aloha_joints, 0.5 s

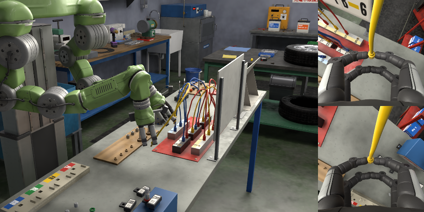R joints -27 -22 90 45 48 -130 128, 472 12 172, 14 10 -99, 59 -81 0, 9, tips 19 -13 131, 18 12 131, -18 4 129, -18 -6 129. L joints -10 -54 79 90 12 -104 155, 470 217 184, 53 26 -81, 44 -90 0, 9, tips 19 13 130, 18 -12 130, -18 -5 129, -18 6 129. Torso joints 798. Base. Camera 1014 -971 720, -43 84 -34, 89 46 1
[-0.182, -0.936, 1.387, 1.577, 0.207, -1.812, 2.705, 0.07, 0.019, 0.013, 0.130, 0.018, -0.012, 0.130, -0.018, -0.005, 0.129, -0.018, 0.006, 0.129, -0.473, -0.384, 1.572, 0.783, 0.845, -2.265, 2.242, 0.07, 0.019, -0.013, 0.131, 0.018, 0.012, 0.131, -0.018, 0.004, 0.129, -0.018, -0.006, 0.129, 0.798, 0.000, 0.000, 0.000]

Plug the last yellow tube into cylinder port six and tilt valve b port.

[-0.180, -0.935, 1.386, 1.577, 0.208, -1.811, 2.703, 0.00, 0.018, 0.005, 0.125, 0.017, 0.001, 0.122, -0.018, 0.006, 0.122, -0.018, -0.005, 0.122, -0.473, -0.382, 1.571, 0.781, 0.844, -2.264, 2.242, 0.00, 0.019, 0.007, 0.118, 0.020, -0.017, 0.107, -0.018, -0.022, 0.107, -0.018, 0.020, 0.107, 0.798, 0.000, 0.000, 0.000]
